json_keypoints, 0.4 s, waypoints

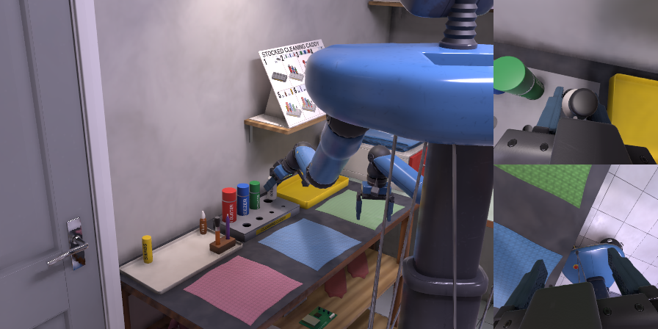R 528 69 91, 0 0 -100, 0 -100 0, 94. L 725 440 106, 35 53 -77, 83 -56 0, 38. Base. Camera -1204 334 938, 93 10 -36, 11 -99 0
{"right": {"points": [527.8, 69.1, 211.5, 527.8, 126.0, 91.5, 527.7, 12.0, 91.5]}, "left": {"points": [682.2, 376.6, 198.6, 748.8, 424.1, 106.1, 700.6, 456.3, 106.1]}, "base": [0.0, 0.0, 0.000]}

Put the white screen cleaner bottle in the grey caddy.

{"right": {"points": [527.2, 68.9, 212.2, 527.1, 125.9, 92.2, 527.1, 11.9, 92.2]}, "left": {"points": [688.3, 389.5, 190.8, 739.4, 447.8, 98.6, 722.8, 458.9, 98.6]}, "base": [-0.2, 0.4, -0.001]}
